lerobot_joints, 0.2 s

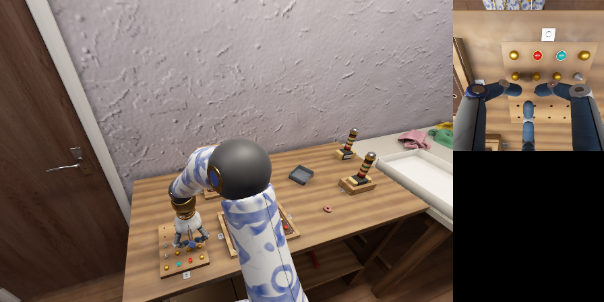R joints -7 27 10 115 -8 40 -36, 455 113 53, -1 -1 -100, 51 86 -1, 25, tips 0 -21 133, 18 10 133, -18 10 133. Torso joints 537. Base. Camera 24 123 729, 78 -26 -57, -32 -95 0
{"j1.pos": -7.5, "j2.pos": 26.8, "j3.pos": 10.4, "j4.pos": 114.7, "j5.pos": -7.7, "j6.pos": 39.9, "j7.pos": -36.2, "grip.pos": 18, "thumb_x.pos": 0.0, "thumb_y.pos": -20.6, "thumb_z.pos": 132.7, "index_x.pos": 17.6, "index_y.pos": 10.4, "index_z.pos": 132.7, "middle_x.pos": -17.8, "middle_y.pos": 10.1, "middle_z.pos": 132.5, "t1.pos": 537.3, "forward.pos": 0.0, "left.pos": 0.0, "turn_left.pos": 0.0}

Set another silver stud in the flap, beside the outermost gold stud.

{"j1.pos": -12.7, "j2.pos": 30.2, "j3.pos": 10.8, "j4.pos": 108.9, "j5.pos": -8.1, "j6.pos": 42.1, "j7.pos": -30.9, "grip.pos": 18, "thumb_x.pos": 0.0, "thumb_y.pos": -21.0, "thumb_z.pos": 133.0, "index_x.pos": 17.7, "index_y.pos": 10.5, "index_z.pos": 132.7, "middle_x.pos": -17.9, "middle_y.pos": 10.7, "middle_z.pos": 132.6, "t1.pos": 537.3, "forward.pos": 0.0, "left.pos": 0.1, "turn_left.pos": 0.0}
